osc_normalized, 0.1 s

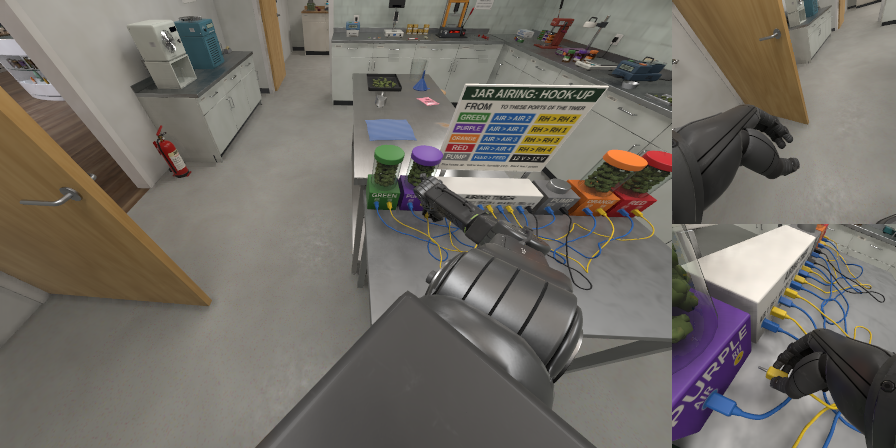R 324 -720 45, 40 -14 -91, -71 -67 -21, 8, tips 13 29 104, 20 49 106, 6 50 104, -8 36 47, -18 35 43. L 335 400 140, 3 -37 -93, -100 -8 0, 21, tips 12 -22 105, 20 -56 106, 5 -56 105, -8 -34 56, -18 -33 50. Base. Head -42 48. Camera 110 -54 661, 50 -45 -74, -67 -74 0

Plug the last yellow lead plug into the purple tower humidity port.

[0.009, -0.009, -0.001, 0.000, 0.000, 0.000, 1.00, 0.000, 0.000, 0.000, 0.000, 0.000, 0.000, 0.000, 0.000, 0.000, 0.000, 0.000, 0.000, 0.000, 0.000, 0.000, 0.000, 0.000, 0.000, 0.000, 0.000, 0.000, 0.48, 0.000, 0.000, 0.000, 0.000, 0.000, 0.000, 0.000, 0.000, 0.000, 0.000, 0.000, 0.000, 0.000, 0.000, 0.000, 0.000, 0.000, 0.000, 0.000, 0.000]
